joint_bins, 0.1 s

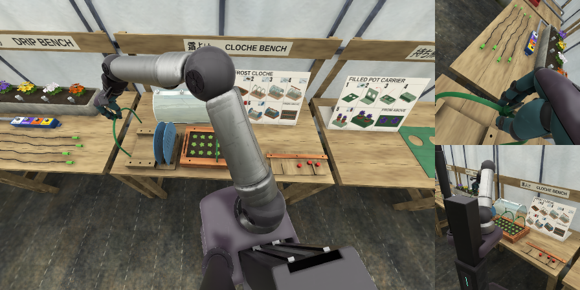R joints -24 42 24 67 9 43 -44, 521 458 285, 0 1 -100, 24 97 1, 9, tips 15 34 125, 24 58 126, 6 58 126, -10 41 61, -22 40 55. Torso joints 737. Base. Camera 9 142 787, 50 -11 -86, -21 -98 0

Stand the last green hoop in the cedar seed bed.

137 118 131 135 132 133 124 0 128 128 128 128 128 128 128 128 128 128 128 128 128 128 128 128 128 128 128
